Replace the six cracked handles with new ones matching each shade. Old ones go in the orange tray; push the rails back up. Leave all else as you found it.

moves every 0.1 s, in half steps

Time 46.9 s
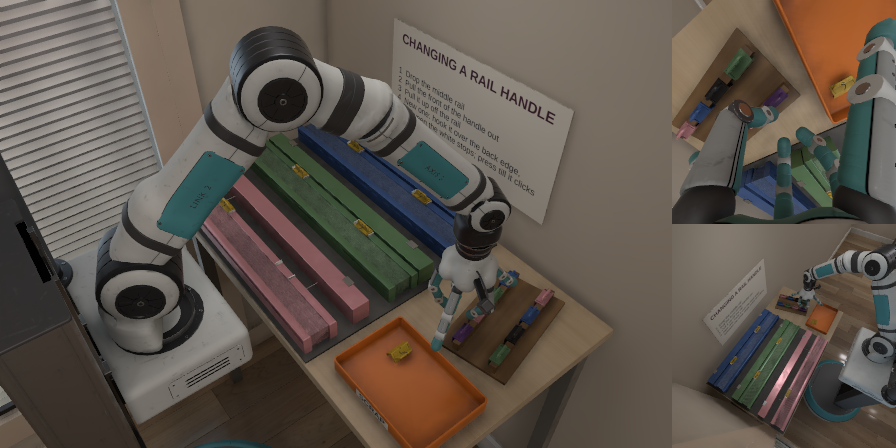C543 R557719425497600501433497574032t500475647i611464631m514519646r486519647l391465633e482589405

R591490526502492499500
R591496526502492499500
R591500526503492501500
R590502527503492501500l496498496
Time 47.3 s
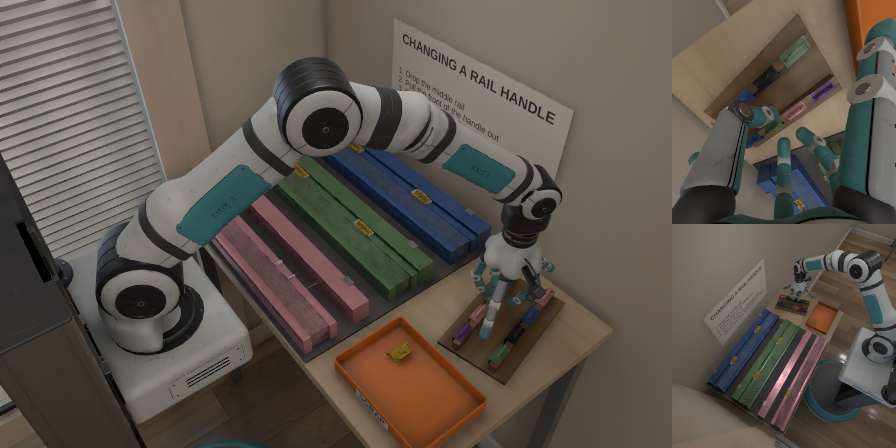C543 R577718431496600503428495570032t500475647i611464631m514519646r486519647l390465632e494601408

R583508524502492499500
R571510520502490499500
R550510515502492499500
R532510508502496499500
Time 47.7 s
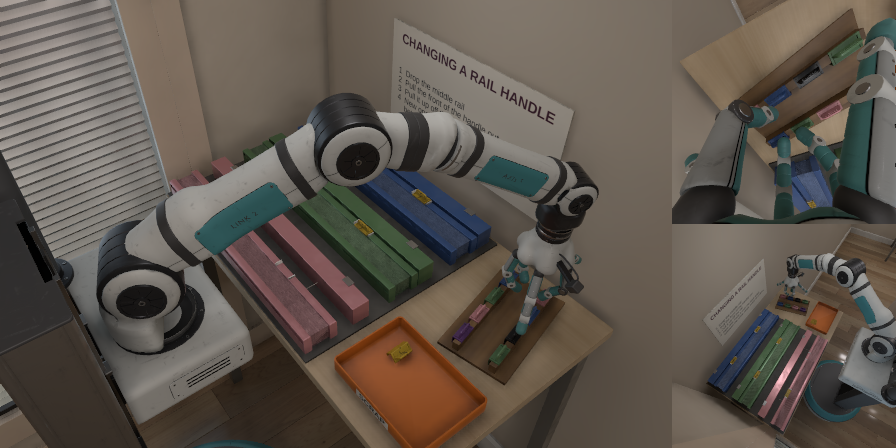C543 R591721436495600503424494565032t500475647i611464631m514519646r486519647l388463630e503615411

R514506503l499500499
R503500501
hold
hold
Rl494498494
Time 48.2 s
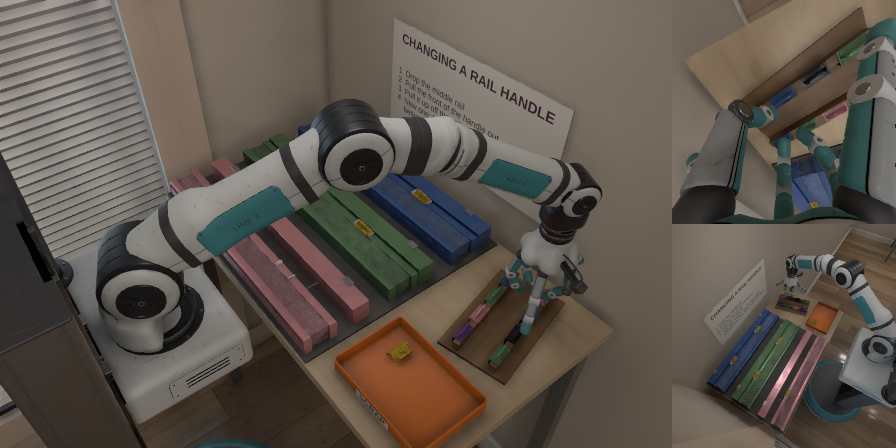C543 R592722436496600503424494565032t500475647i611464631m514519646r486519647l389464631e504618411

Rl503501502
Rl515505512
Rl518506514
Rl519506513
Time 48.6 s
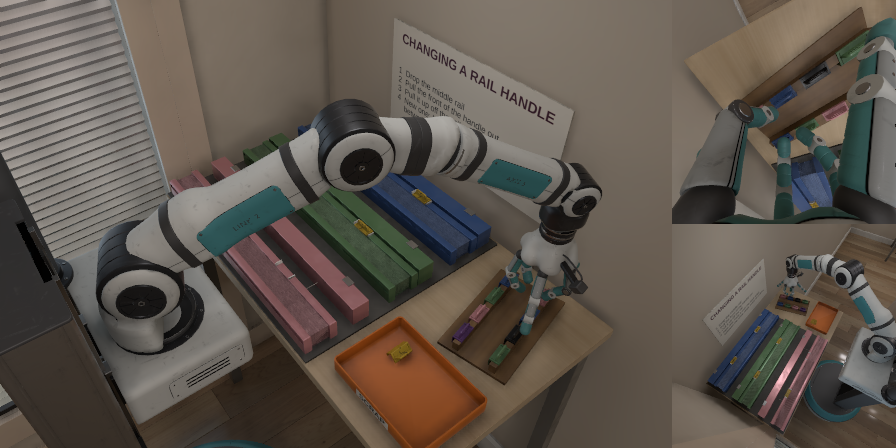C543 R592722436496600503424495565032t500475647i611464631m514519646r486519647l401468640e504618411

Rl520506511
Rl521507509
Rl521507508
Rl522507506
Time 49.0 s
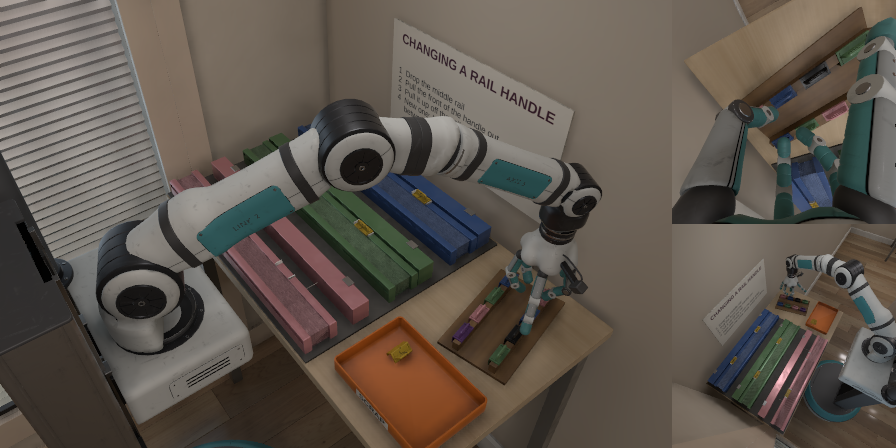C543 R592722436496600503424495565032t500475647i611464631m514519646r486519647l425475651e504618411

Rl522507504
Rl522507503
Rl522507501
R500498500l522507499
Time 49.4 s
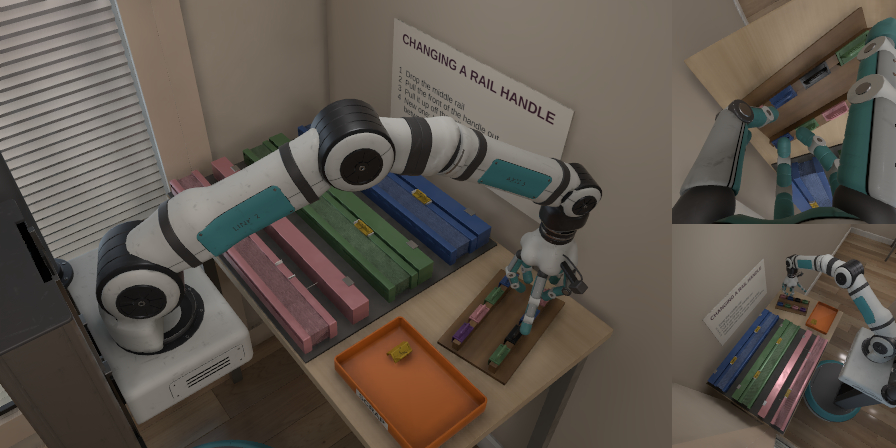C543 R592722436496600503424495565032t500475647i611464631m514519646r486519647l451484655e504618411

R514494510l522507498
R529492522l521507496
R541500530l521507494
R545510533l520507493
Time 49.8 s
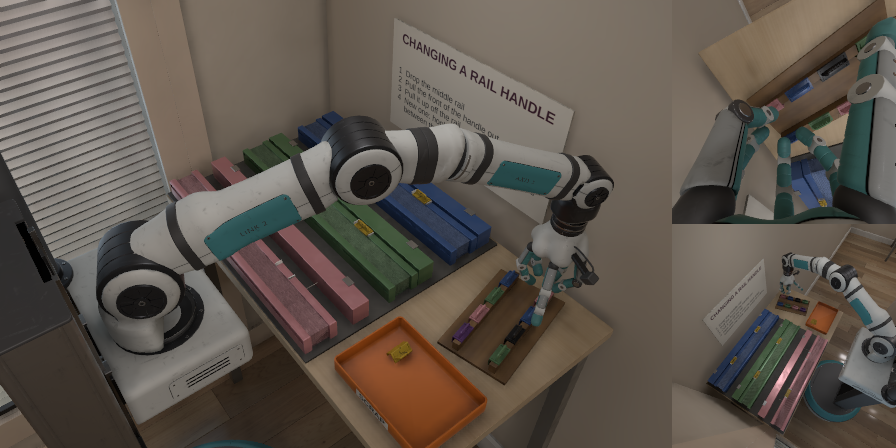C543 R600722441495600503424494565032t500475647i611464631m514519646r486519647l476492650e507626413

R533514524l520506491
R518514512l519506490
R505508504l518506489
Rl517506487
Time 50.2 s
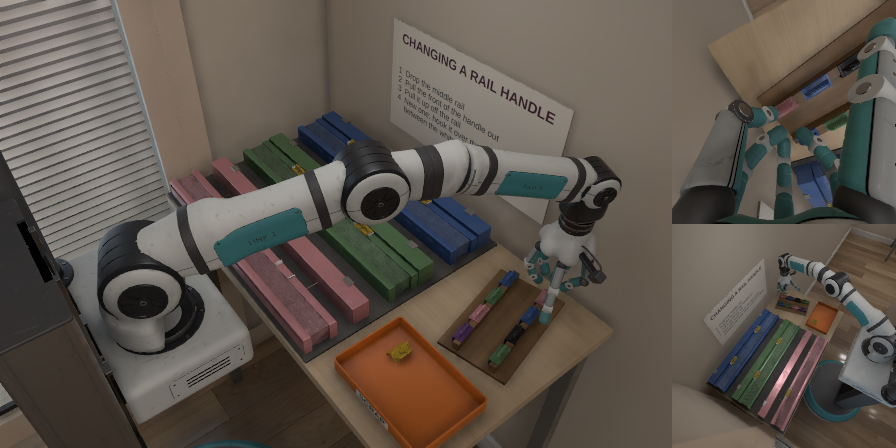C543 R603724444495600503424494565032t500475647i611464631m514519646r486519647l496499640e511637415

R498498501l516505486
Rl515505485
Rl513504484
Rl510503486
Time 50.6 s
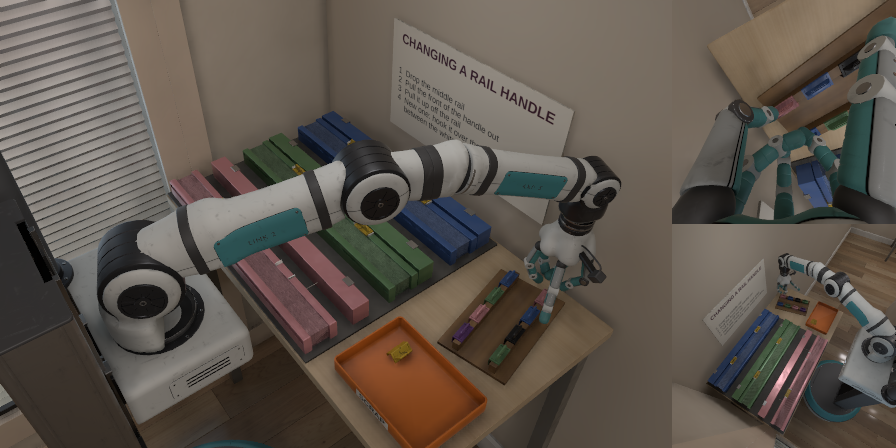C543 R604725444496600503424494565032t500475647i611464631m514519646r486519647l516505621e511637415

Rl506502489
Rl503501491
R499502498l501500497
R496522498500498500500l501500497
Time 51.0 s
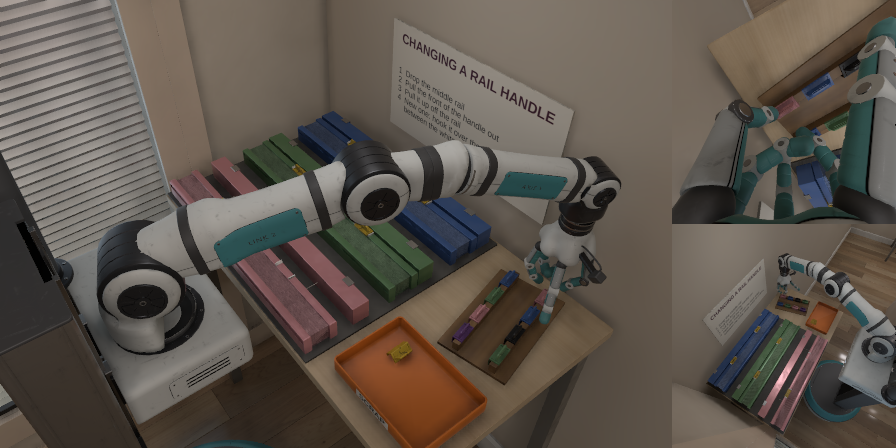C543 R604725444496600503424495565032t500475647i611464631m514519646r486519647l520506611e511638415

R493542500l501500497
R493546500
R497536499l500500497
R499522498l500500497
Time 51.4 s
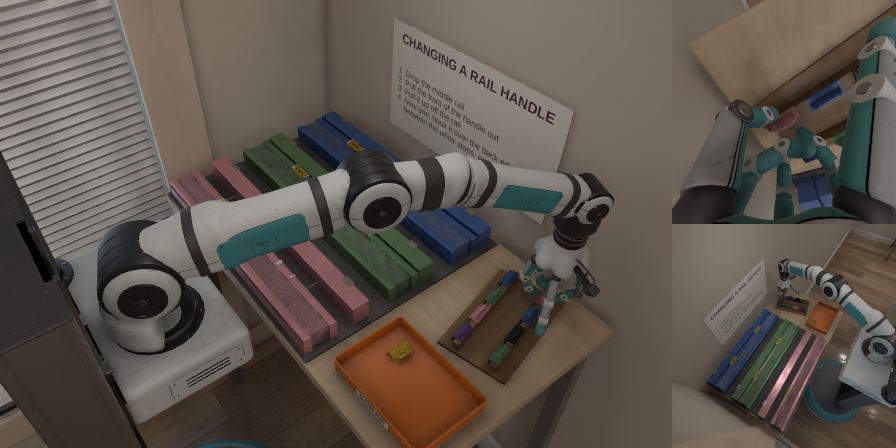C543 R603735444495600503424494564032t500475647i611464630m514519646r486519647l521507608e511642415

R497512499
R497502499l500500497
Rl500500497
hold
Rl500500497
Rt500505500m498497500r502497500
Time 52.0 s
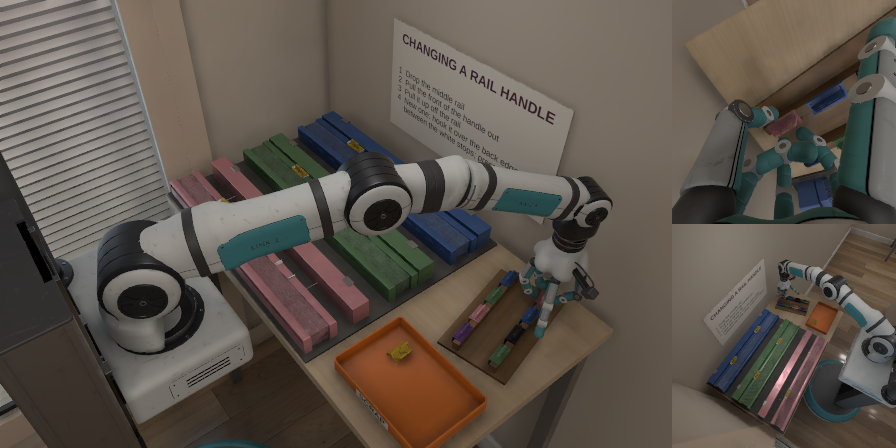C543 R603736444496600503424494564032t500476647i612464630m514519646r486519647l521507603e512643415

Rt500506500l500500497
Rl500500497
Rt500506500m498497500r502497500
Rt500506500m498497500r502497500l500500497
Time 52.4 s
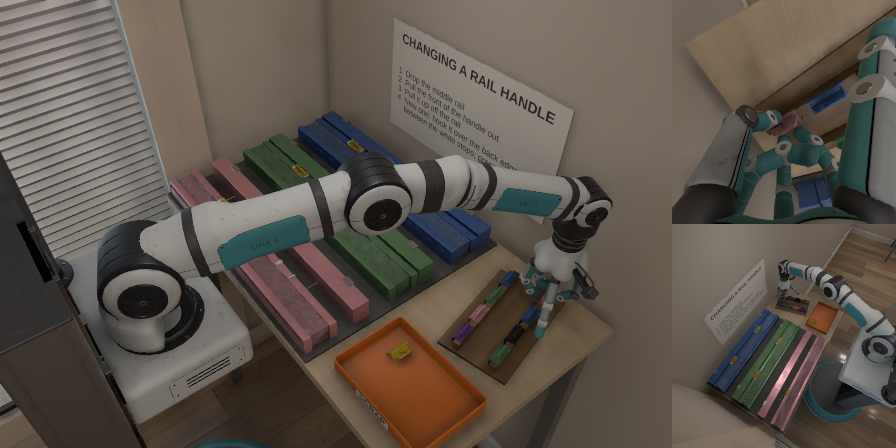C543 R603736444496600503424494564021t500483647i612464630m512516647r488516647l521507600e512643415

Rt500506500m498497500r502497500
Rt500506499m498497500r502497500l500500498
Rt500506499m498497500r502497500l499500498
Rt500507498l499500498
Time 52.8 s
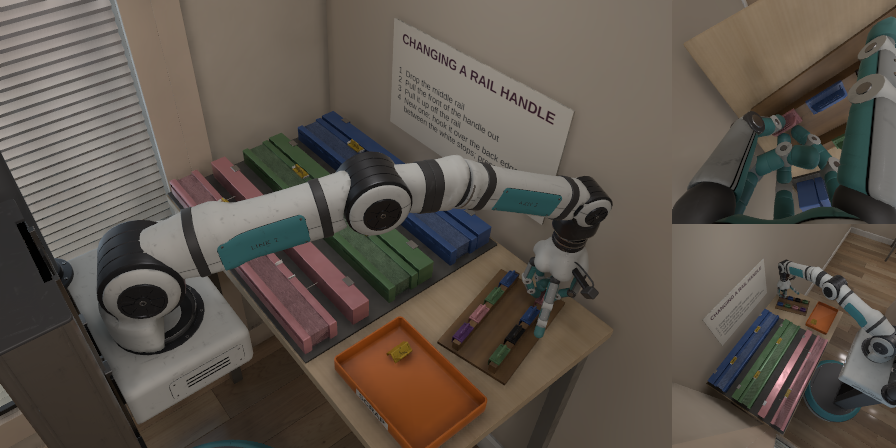C543 R603735444496600503424494564014t500489647i612464630m510514647r490514648l521507598e512643415

Rt500506499m498497500r502497500l499500498
Rt500506499l500500497
Rt500507498m499496500r501497500l500500497
Rt500509496m500496500r501496500
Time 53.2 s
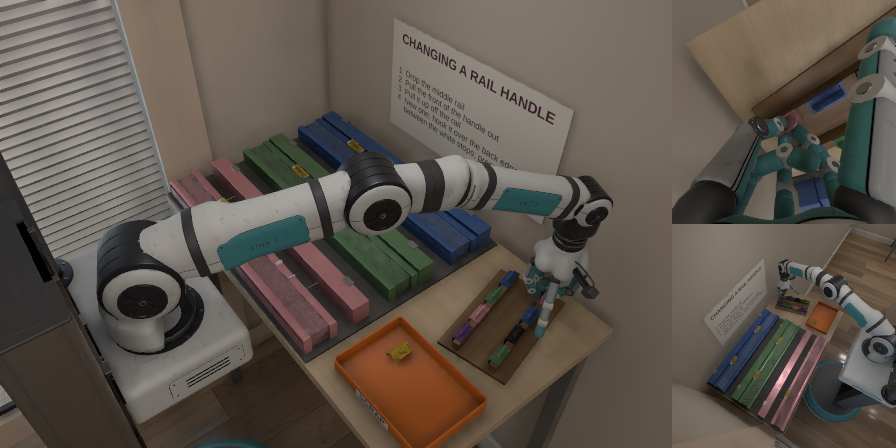C543 R603735444496600503424494564013t500492647i612464630m510515649r490515649l520507594e512643415

Rt500511493r501495499
R496498501m501493499
R492490503
R494470502t500501498
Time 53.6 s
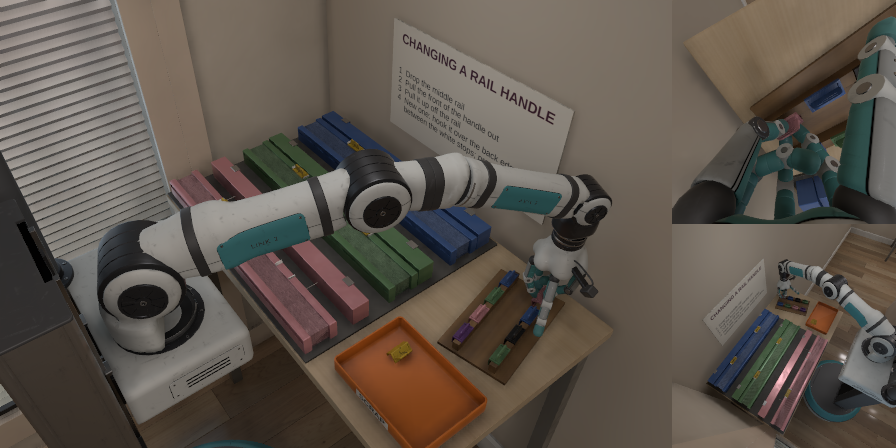C543 R603735444495600503424494564012t500496645i612464630m511514650r490518651l520507593e511642416

R497452499t500499499r501492497
R496448498t500499499
R497452499t500502499
R497470499t500505498m500497499
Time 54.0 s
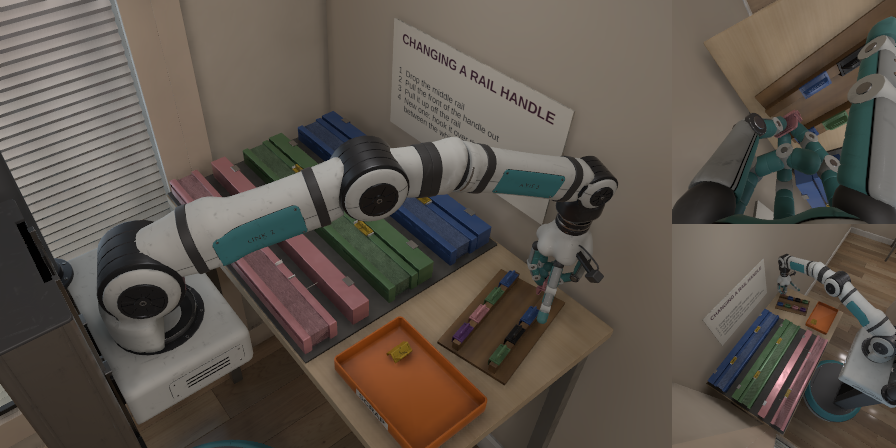C543 R603724445496600503424495564011t500492646i612464630m511511649r490514650l520507593e510636415

R497488499t500507498m500497499
hold
hold
R473490503500508500500
